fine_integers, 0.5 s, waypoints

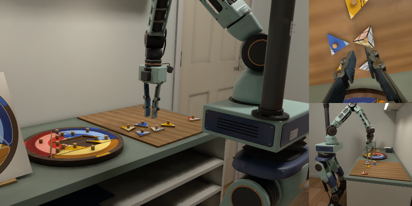R 459 -12 84, 1 1 -100, -100 -7 -1, 24. Base. Camera -410 918 410, 66 -72 -22, -73 -68 4
45900,-1223,8398,-22914,21366,7,2355,0,0,0

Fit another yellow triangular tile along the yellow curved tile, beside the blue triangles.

45211,-11386,7228,-20595,23643,6,2355,0,26,1
